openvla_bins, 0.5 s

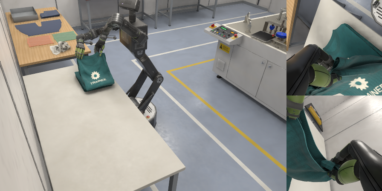R -551 -332 2198, -17 98 -6, 42 2 -91, 2, tips 14 35 125, 22 52 126, 3 51 128, -13 47 122, -28 49 109. L -394 -365 2269, -16 99 -6, 43 1 -90, 2, tips 15 -35 126, 22 -54 126, 4 -51 126, -13 -47 121, -28 -49 109. Base. Camera 1274, 2 -81 -58

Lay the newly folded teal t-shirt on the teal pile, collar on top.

115 121 152 118 130 125 0 128 128 128 128 128 128 128 128 128 128 128 128 128 128 128 116 120 148 117 131 124 0 128 128 128 128 128 128 128 128 128 128 128 128 128 128 128 128 128 128
